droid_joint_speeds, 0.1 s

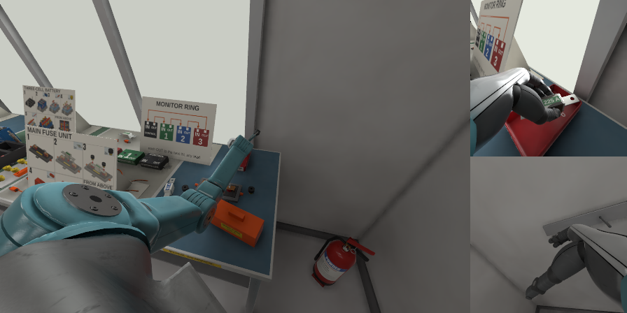R joints 59 61 -39 137 21 -97 140, 522 -305 358, 84 31 -44, 34 -94 -1, 96, tips 15 -12 123, 21 106 124, 4 106 125. L joints 39 15 10 69 -27 -62 98, 638 513 72, 66 5 -75, 7 -100 0, 24, tips 15 -28 124, 20 -66 125, 3 -67 125. Torso joints 344. Base. Head 44 38. Camera 118 60 563, 57 55 -61, 69 -72 0

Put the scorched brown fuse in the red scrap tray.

[0.00, 0.01, 0.00, 0.00, 0.00, 0.01, 0.00, 0.00, 0.000, 0.000, 0.000, 0.000, 0.000, 0.000, 0.000, 0.000, 0.000, -0.02, -0.02, 0.01, -0.30, -0.14, 0.26, 0.22, 0.90, 0.000, 0.000, 0.000, 0.000, 0.000, 0.000, 0.000, 0.000, 0.000, 0.000, 0.000, 0.000, 0.00, 0.00, 0.00]
